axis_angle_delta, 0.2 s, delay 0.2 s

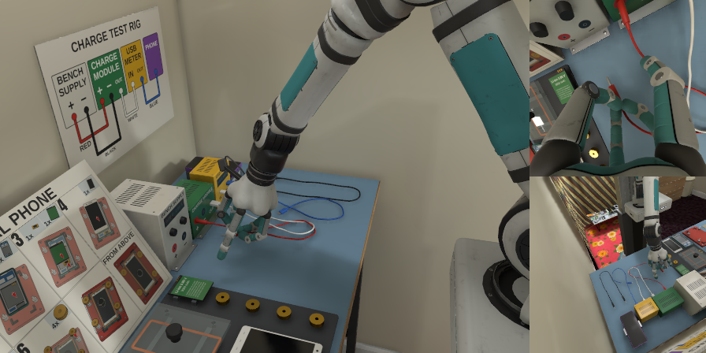R 600 -185 66, 34 8 -94, -91 -21 -35, 1, tips 0 -2 129, 62 -20 153, 9 9 132, -9 7 133, -67 -22 155. Base. Camera 272 520 647, 30 -81 -50, -94 -33 -4

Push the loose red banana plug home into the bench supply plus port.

position: 0.2 0.4 0.2; gripper: 0.0; thumb: 0.0 0.3 -0.3; index: -2.9 0.9 -0.1; middle: -0.6 -0.5 -0.6; ring: 0.9 -0.7 -0.7; little: 3.0 0.9 0.1
base: 0.0 0.0 0.0
